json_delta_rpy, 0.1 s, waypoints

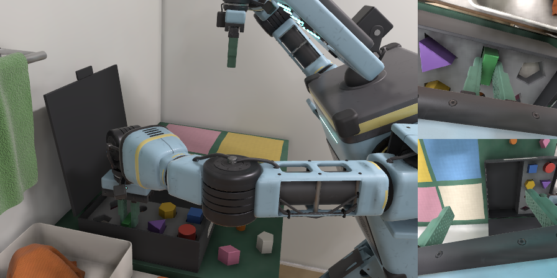R 405 -149 443, 0 0 -100, 0 100 0, 110. L 625 94 80, 0 0 -100, 99 -16 0, 17. Base. Camera 423 823 629, 3 -92 -40, -100 -6 6

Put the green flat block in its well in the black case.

{"right": {"position": {"x": 0.2, "y": 0.0, "z": 0.0}}, "left": {"position": {"x": 0.0, "y": 0.0, "z": 0.1}, "rotation": {"roll": 0.1, "pitch": 0.3, "yaw": -0.2}, "grip": 0.26}, "base": {"forward": -0.5, "left": -0.2, "turn_left": 0.0}}
